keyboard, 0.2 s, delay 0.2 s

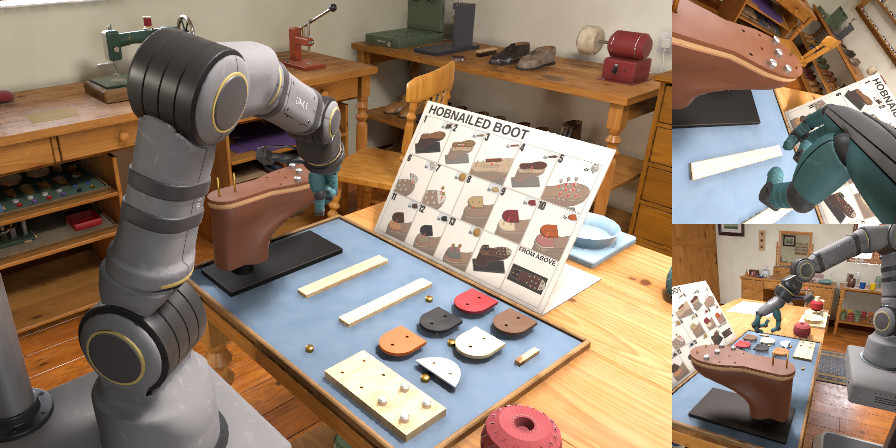R -21 430 948, 1 100 0, 23 0 97, 13, tips 14 21 90, 14 58 91, 5 36 62. Base. Camera 609, 0 43 90, 100 1 0

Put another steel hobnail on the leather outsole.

> d12 f17 s42 q3
